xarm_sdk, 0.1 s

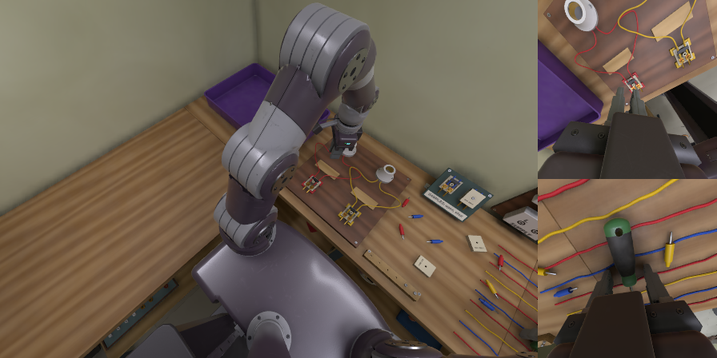R 431 -546 1, 0 0 -100, -18 -98 0, 56. L 426 193 167, 0 0 -100, -71 -70 0, 14. Base. Camera -12 45 743, 34 34 -88, 71 -70 0
right.set_servo_cartesian([431.5, -546.1, 1.4, 179.8, 0.2, -10.2])
right.set_gripper_position(505)
left.set_servo_cartesian([426.4, 192.5, 166.8, -179.9, 0.1, -45.4])
left.set_gripper_position(127)
base.move(0.0, 0.0, 0.0)

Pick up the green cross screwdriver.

right.set_servo_cartesian([431.5, -546.1, 2.0, 179.5, -0.2, -10.2])
right.set_gripper_position(143)
left.set_servo_cartesian([426.3, 192.7, 166.8, -179.9, 0.1, -45.4])
base.move(0.0, 0.1, 0.0)
